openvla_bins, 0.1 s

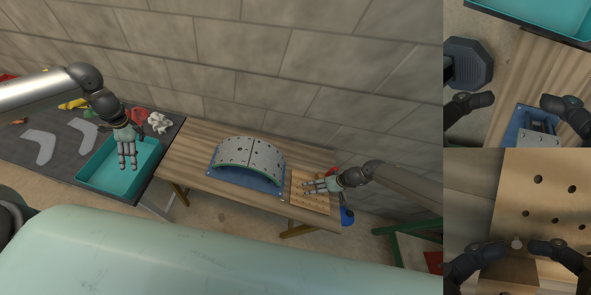R 533 214 844, -1 43 90, -100 4 -3, 20, tips 0 -20 129, 23 103 129, 0 18 130, -23 102 129. L -341 -2 668, 1 56 83, 7 -83 55, 45, tips 0 33 129, 23 -103 129, 0 -31 131, -23 -102 130. Base. Head 10 56. Camera 1648, 0 -56 -83

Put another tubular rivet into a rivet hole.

128 128 129 128 128 128 41 128 128 128 128 128 128 128 128 128 128 128 128 128 128 128 128 128 128 92 128 128 128 128 128 128 128 128 128 128 128 128 128 128 128 128 128
